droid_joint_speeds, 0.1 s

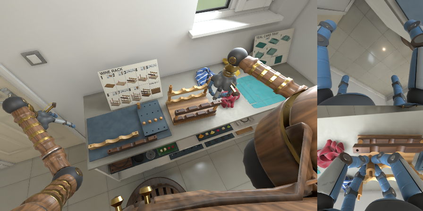R joints 90 68 -96 112 67 -93 -20, 521 -532 234, 0 1 -100, 74 68 1, 15, tips 0 -16 177, 18 0 177, 0 18 177, -17 0 177. L joints 17 22 8 91 -3 -113 64, 638 479 125, 0 0 -100, 0 -100 0, 195, tips 0 110 179, 110 0 179, 0 -110 179, -110 0 179. Torso joints 549. Base. Head -18 56. Camera 104 -23 942, 53 -17 -83, -30 -95 0

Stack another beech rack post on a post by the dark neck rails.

[0.10, 0.01, 0.00, -0.17, 0.00, 0.06, -0.26, 1.00, 0.000, -0.020, 0.010, 0.029, 0.000, 0.029, 0.000, 0.030, 0.030, -0.030, 0.000, 0.020, 0.00, 0.01, 0.00, -0.01, 0.00, 0.00, 0.00, 0.00, 0.000, 0.000, 0.000, 0.000, 0.000, 0.000, 0.000, 0.000, 0.000, 0.000, 0.000, 0.000, -0.004, 0.000, 0.000, 0.00, 0.00, 0.00]
